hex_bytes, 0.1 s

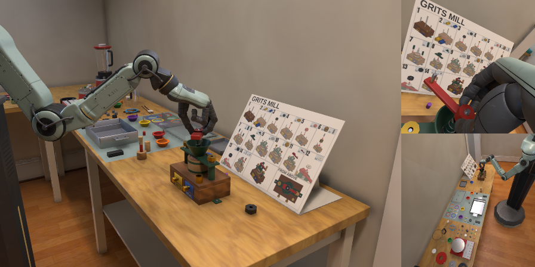R -8 336 1010, 11 99 11, 99 -11 3, 21, tips 20 36 148, 31 76 150, 8 75 149, -14 52 68. Base. Camera 1327, 0 33 94, 100 0 0

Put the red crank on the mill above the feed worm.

8077F6824800800800F2A800800800800800800800800800800800800800800800
